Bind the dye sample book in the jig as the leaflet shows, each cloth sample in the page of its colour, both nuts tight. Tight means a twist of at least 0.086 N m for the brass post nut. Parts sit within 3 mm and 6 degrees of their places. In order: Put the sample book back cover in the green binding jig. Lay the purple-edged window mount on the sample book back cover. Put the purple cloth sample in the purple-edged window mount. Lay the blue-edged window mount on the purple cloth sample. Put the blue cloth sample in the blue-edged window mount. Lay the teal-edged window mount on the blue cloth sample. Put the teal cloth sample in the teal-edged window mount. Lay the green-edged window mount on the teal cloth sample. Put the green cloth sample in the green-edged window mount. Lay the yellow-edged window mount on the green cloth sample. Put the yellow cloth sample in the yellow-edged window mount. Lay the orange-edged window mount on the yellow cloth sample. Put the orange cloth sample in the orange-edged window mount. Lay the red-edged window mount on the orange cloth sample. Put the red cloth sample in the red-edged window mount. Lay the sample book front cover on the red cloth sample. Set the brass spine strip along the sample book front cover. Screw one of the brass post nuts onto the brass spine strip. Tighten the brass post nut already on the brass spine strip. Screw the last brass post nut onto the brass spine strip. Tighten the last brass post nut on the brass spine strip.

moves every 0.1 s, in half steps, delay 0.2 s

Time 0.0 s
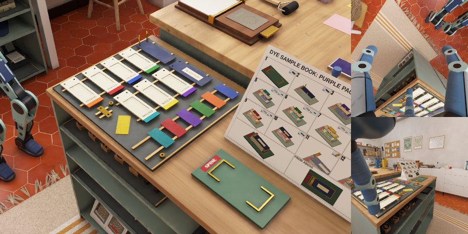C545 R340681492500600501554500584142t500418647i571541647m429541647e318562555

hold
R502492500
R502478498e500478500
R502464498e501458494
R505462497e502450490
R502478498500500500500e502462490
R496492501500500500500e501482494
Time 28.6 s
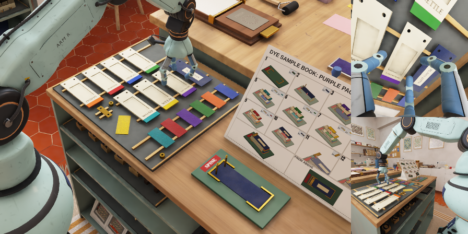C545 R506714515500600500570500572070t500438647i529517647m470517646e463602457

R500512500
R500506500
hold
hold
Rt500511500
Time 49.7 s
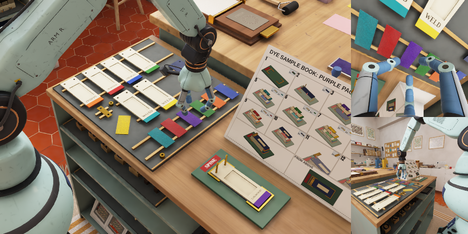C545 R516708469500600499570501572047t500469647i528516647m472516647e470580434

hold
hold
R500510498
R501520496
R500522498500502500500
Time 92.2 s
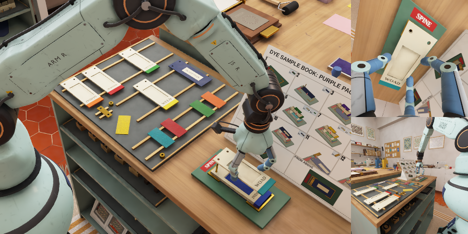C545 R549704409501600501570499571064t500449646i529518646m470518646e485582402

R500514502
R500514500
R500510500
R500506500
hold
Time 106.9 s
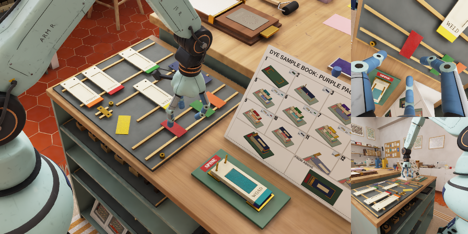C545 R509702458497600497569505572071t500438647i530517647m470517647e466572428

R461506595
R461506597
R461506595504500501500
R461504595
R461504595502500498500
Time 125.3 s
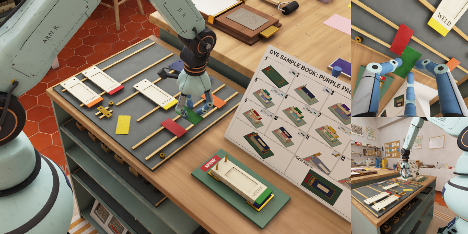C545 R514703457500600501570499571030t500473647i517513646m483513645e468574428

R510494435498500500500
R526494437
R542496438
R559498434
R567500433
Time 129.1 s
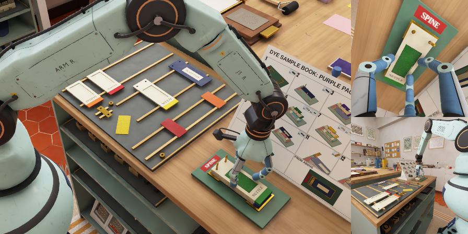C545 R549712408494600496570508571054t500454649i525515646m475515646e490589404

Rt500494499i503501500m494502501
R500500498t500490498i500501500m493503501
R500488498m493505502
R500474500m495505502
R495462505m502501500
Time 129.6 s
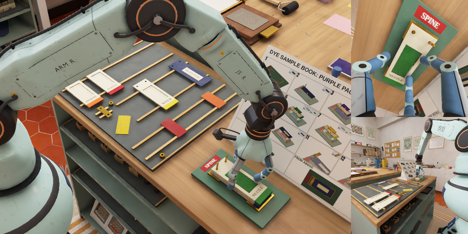C545 R548712408494600496570507571068t500443648i530517646m469516646e490589404

R488458512m505498499
R472466526m505497499
R455478542500500498500
R439488555
R429494564502500498500m501499500
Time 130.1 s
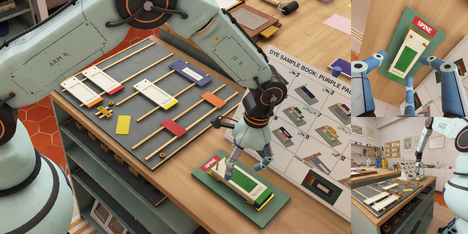C545 R545703411494600496570507571072t500438647i530517646m469519647e485582405

R429498568
R428500570502500500500
R432502572502500500500
R435502577
R443504582502500500500
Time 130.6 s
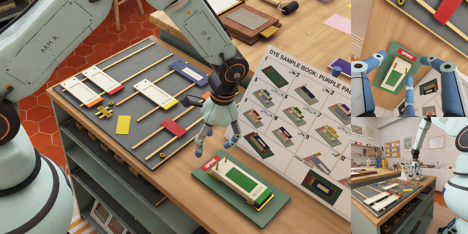C545 R527701429496600497570505571071t500438647i530517646m471517647e475573414

R450506587502500498500
R454508590
R458508591502500500500
R460510591
R460508589502500498500
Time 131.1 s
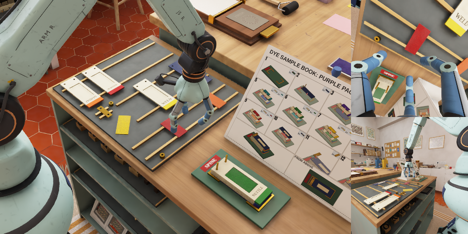C545 R512702452498600497570504571070t500438647i530517646m471517647e467571426

R460508591504500499500
R457508593504500499500
R460510591
R460510591502500498500
R463514581
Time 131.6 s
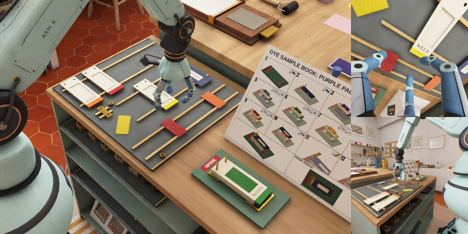C545 R500705477499600499570502571070t500438647i530517646m471517647e461576438

R467520570
R479526547
R490526525
R496518510
hold
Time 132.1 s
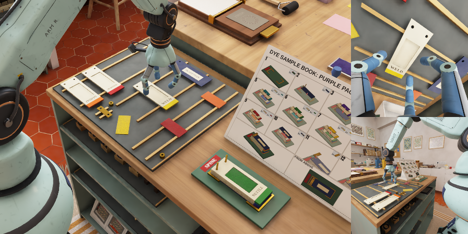C545 R491710498500600499570501571070t500438647i530517646m471517647e457583450

R500500500502500498500
hold
hold
R500510500
R498518502
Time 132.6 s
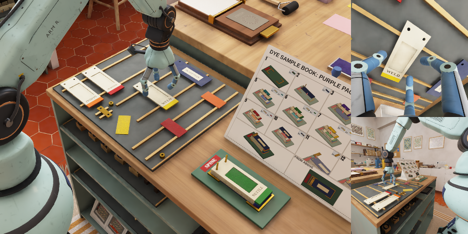C545 R491712499500600500570500571070t500438647i530517646m471517647e457585451

R498522502
R500522500
R502518500
R502512500
R500506500
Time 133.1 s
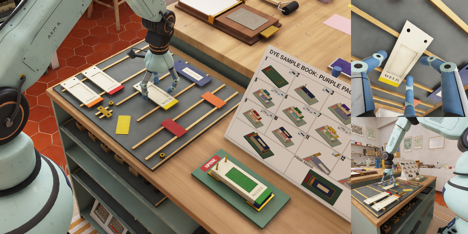C545 R491716499500600500570500571070t500438647i530517646m471517647e458588452

hold
hold
hold
Rt500511500
hold
hold
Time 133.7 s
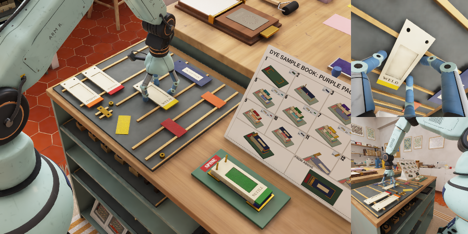C545 R491718499500600500570500571070t500438647i530517646m471517647e458589453

Rt500506500
Rt500508500i500498501
Rt500510499i500497501m500497499
Rt500511499i499495501m500496499
Rt500511499i499493500m500494498
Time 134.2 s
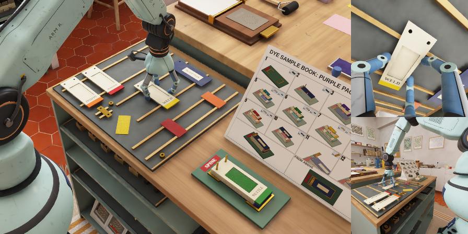C545 R491718499500600500570500571065t500448647i530519647m471519647e458589453

Rt500511499i498491499m500492498
hold
hold
R500494500
R500486500
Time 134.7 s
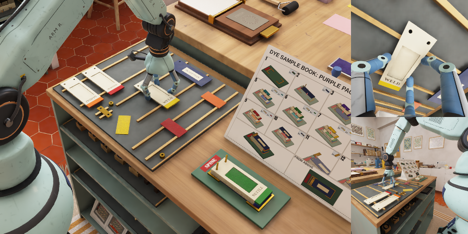C545 R491718499500600500570500571064t500449647i529518648m470518646e458589453

R500474500
R500466500
R500464500
R500470500
R500482500
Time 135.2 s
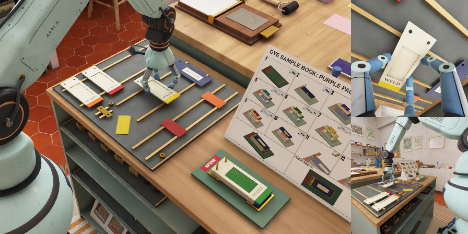C545 R491712499500600500570499571064t500449647i529518648m470518646e457585451

hold
hold
R509498481
R518496460
R527492441
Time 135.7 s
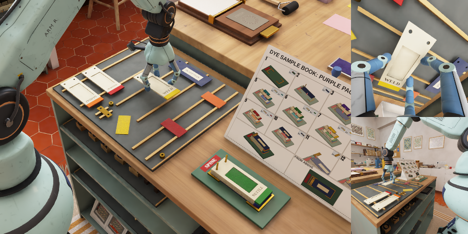C545 R491708499500600500570500571064t500449647i529518648m470518646e456583450

R536490425
R542490411500500502500
R545490408
R543488407500500500500
R543488407
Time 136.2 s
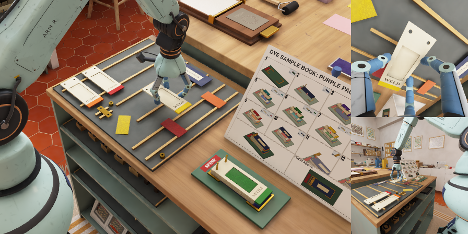C545 R500706479499600501570500571064t500449647i529518648m470518646e461577440

R545488406500500500500
R545490406
R545490406
R546490410500500500500
R552492411
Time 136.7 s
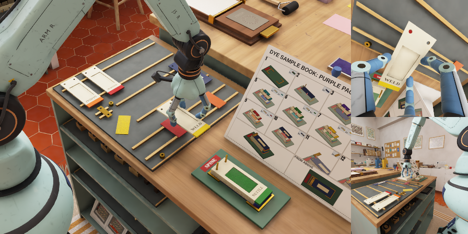C545 R512703453499600502570499571064t500449647i529518648m470518646e466571426

R558494414
R563496419
R569496424
R574498426500500500500
R576500431
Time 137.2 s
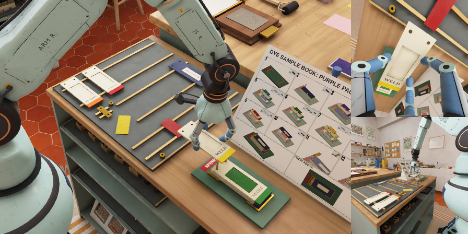C545 R528701429499600503570499571064t500449647i529518648m470518646e473571414

R571504436
R561508445
R543514458500502500500
R526518474
R514512488
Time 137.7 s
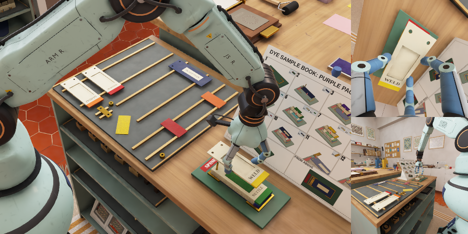C545 R546702412498600503570499571064t500449647i529518648m470518646e483579404

hold
hold
hold
R500506500500500498500
R500512500
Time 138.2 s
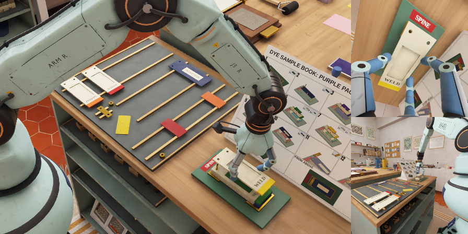C545 R549704409498600503570499571064t500449647i529518648m470518646e486582402

R500512502
R500508502
R500506500
R500504498
R502502500
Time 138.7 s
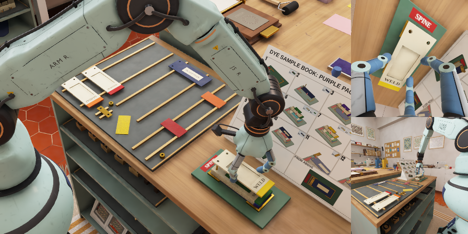C545 R549707410499600503570498571064t500449647i529518648m470518646e487583402

hold
R498502502
hold
R498500500
R500500498
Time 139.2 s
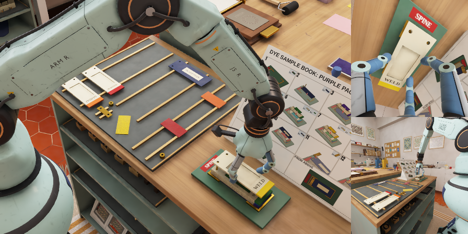C545 R549707410499600503570498571064t500449647i529518648m470518646e487584402

R500502498
hold
hold
hold
R502510502500498500500
R502520502
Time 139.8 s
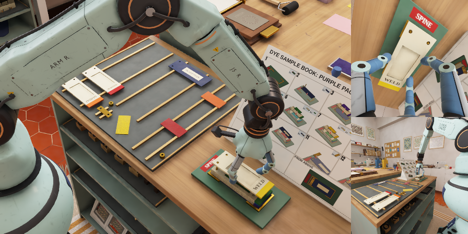C545 R549708409499600504570498571064t500449647i529518648m470518646e487584402

R500522500500498500500
R500520500
R500516500
R500508500
R500502500
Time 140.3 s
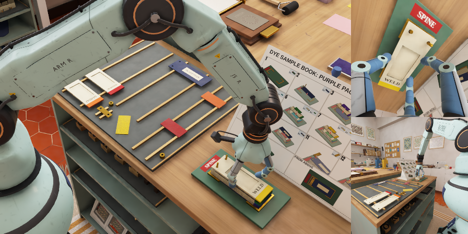C545 R549713410499600503569498572064t500449647i529518648m470518646e489587402

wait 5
Rt500488500i512507501m488507501
Rt500486500i513508502m487508502
Rt500483498i513508501m487508501
Rt500491499i511506499m488507499
Rt500496501i508504498
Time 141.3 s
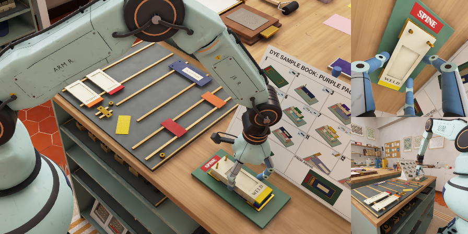C545 R549713410499600504569498572082t500440647i537522649m462522647e489588402

Rm495502500
Rt500498501i502501498m499500500
Rt500496500i501500499
Rt500495500
Rt500495500
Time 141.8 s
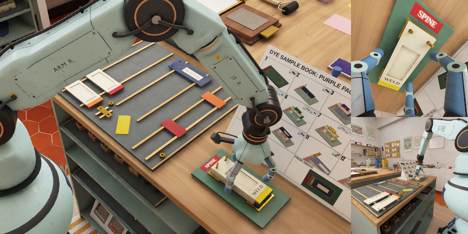C545 R549713410499600503569498572105t500430647i548529647m451528647e489588402

Rt500495500
Rt500495499
R500498500t500506500i495497500m505497500
R500486500t500521500i490494500m511494500
R500472500i490494500m511494500
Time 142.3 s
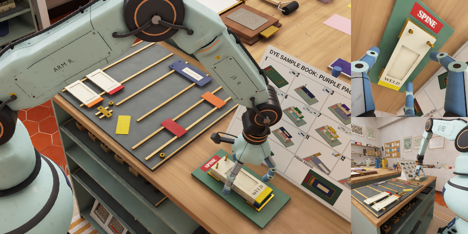C545 R549713410499600503569498572111t500422647i548528647m451528647e489588402

R498460502500504500500t500515499i490494500m510494500
R491454505500506500500t500509500i490494500m510494500
R473460516500510500500t500508500i490494500m510494500
R455474527500514502500t500509500i495497500m504497500
R437484541500518502500t500511500i496497500m504498500
